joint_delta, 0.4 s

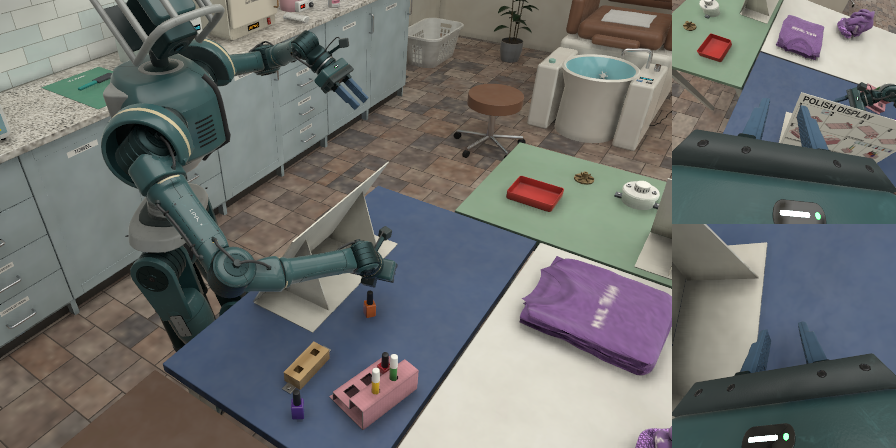R joints 46 35 -62 73 -90 53 -56, 542 -123 869, 18 62 -77, 96 -27 0, 40. L joints 50 66 -33 132 -116 69 32, 474 217 1194, 71 -34 -61, -43 -90 0, 40. Torso joints 495. Base. Camera 535 -1245 1841, -7 81 -59, 100 8 -2

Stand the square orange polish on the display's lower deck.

R508583523584527537519500 L499501500499500499499500 B500500500
